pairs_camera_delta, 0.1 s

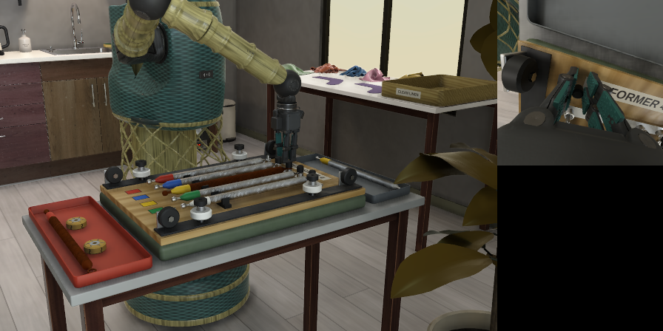R 119 -31 1726, 0 96 29, 54 24 -81, 19. Base. Camera 556, -1 -96 -29

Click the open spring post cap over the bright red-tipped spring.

position x=-2 y=-21 z=-8 rotation rx=-0.1 ry=+0.0 rz=-0.1 grip=-19 | base forward=+0 left=+0 turn_left=+0.0
